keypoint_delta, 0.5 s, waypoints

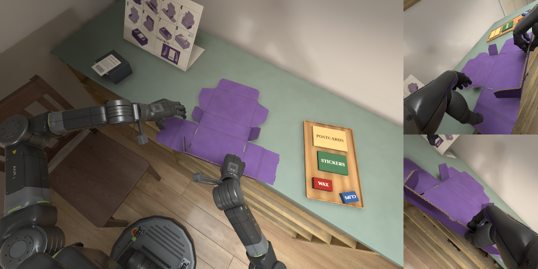R 134 747 192, 4 99 13, 33 -14 93, 0, tips 15 37 125, 22 51 126, 4 51 124, -12 50 122, -28 49 109. L -77 675 351, 22 97 12, -85 25 -47, 78, tips 15 -1 124, 21 -93 126, 4 -93 125, -12 -94 121, -27 -95 107. Base. Camera 1602, 5 91 40, 100 -5 0

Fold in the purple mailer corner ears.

R485500503500501494509500499t500513496i499494498m500499499r500496498l500500500 L500500500496501497504499501t500500500i500500500m500500500r500500500l500500500 B500500500
